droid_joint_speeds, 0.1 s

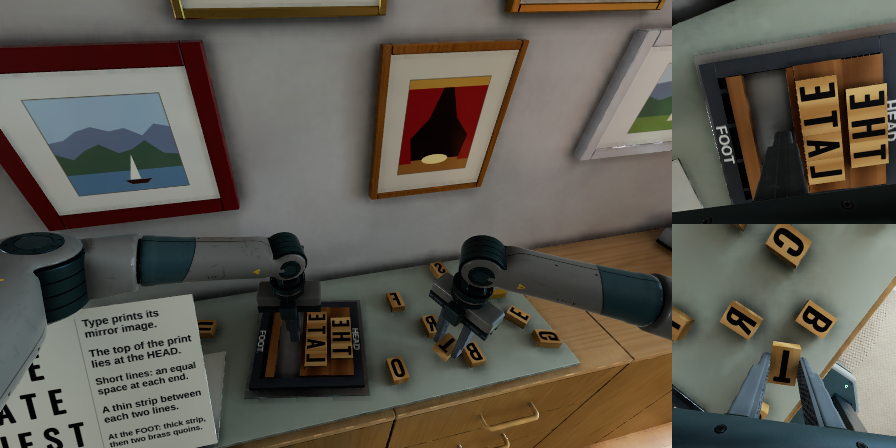R joints 50 62 -65 122 -113 89 121, 488 -344 79, 1 0 -100, -90 -43 -1, 35. L joints 81 12 -105 90 -101 73 70, 597 -14 52, 0 0 -100, -19 -98 0, 0. Torso joints 895. Base. Camera 164 -21 719, 77 -16 -62, -20 -98 0

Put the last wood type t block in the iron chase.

[0.22, -0.43, -0.17, -0.18, -0.04, 0.17, -0.90, 0.79, 0.07, 0.45, 0.00, 0.19, -0.06, -0.06, -0.29, 0.88, -0.001, 0.000, 0.000, 0.00]
